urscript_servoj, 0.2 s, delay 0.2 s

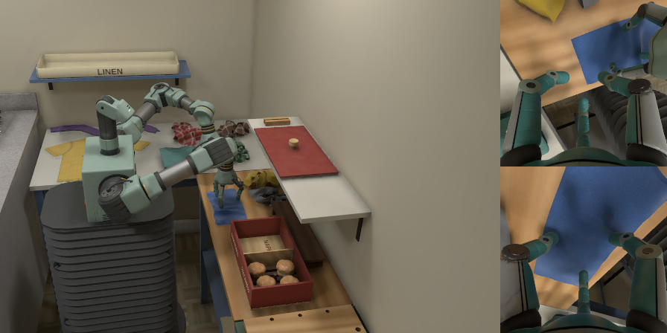R joints 114 -4 -119 87 -83 74 58, 463 81 34, 1 0 -100, -100 0 -1, 85, tips 0 -51 147, 43 25 147, -44 25 147. L joints 117 58 -106 121 -101 85 -38, 445 224 119, 17 -25 -95, 23 -93 28, 50, tips 0 33 147, 28 -17 146, -28 -17 146. Torso joints 207. Base. Camera 127 -1621 1156, 22 85 -49, 97 -22 4
servoj([1.9899, -0.0705, -2.0833, 1.5265, -1.4471, 1.2867, 1.0137]) # right
rq_move(103) # right
set_thumb([0.000, -0.051, 0.147]) # right
set_index([0.043, 0.025, 0.147]) # right
set_middle([-0.044, 0.025, 0.147]) # right
servoj([2.0408, 1.0064, -1.8519, 2.1116, -1.7655, 1.4782, -0.6681]) # left
rq_move(165) # left
set_thumb([0.000, 0.033, 0.147]) # left
set_index([0.028, -0.017, 0.146]) # left
set_middle([-0.028, -0.017, 0.146]) # left
set_torso([0.207])
set_base([0.000, 0.000, 0.0000])

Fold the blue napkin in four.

servoj([1.9546, -0.0782, -2.0988, 1.5028, -1.4541, 1.2746, 1.0053]) # right
rq_move(102) # right
set_index([0.029, -0.017, 0.146]) # left
set_base([0.000, 0.000, 0.0001])
